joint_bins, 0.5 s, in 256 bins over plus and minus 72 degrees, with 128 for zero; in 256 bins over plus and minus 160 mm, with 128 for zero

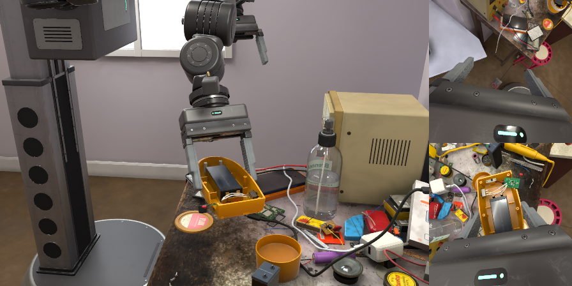R joints 96 -18 116 116 32 -21 69, 483 -537 106, 24 -55 -80, -91 -41 0, 83. L joints 88 11 -79 113 -69 -21 -57, 487 -78 214, 29 -55 -79, -89 -46 0, 110. Torso joints 673. Camera 538 -1134 412, -11 92 -38, 99 12 0

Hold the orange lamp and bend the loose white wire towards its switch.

122 140 128 106 122 154 160 168 128 128 128 128 128 128 128 255 128
